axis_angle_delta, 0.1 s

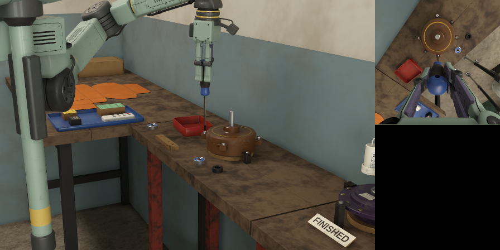R 630 -157 1025, 0 3 -100, -92 -38 -2, 31. Base. Camera -400 -1068 1282, 69 66 -28, 69 -72 0

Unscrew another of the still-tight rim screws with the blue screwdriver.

rotation: 0.00 0.00 -1.00 29.0; gripper: 2.2
base: 0.0 0.0 0.0
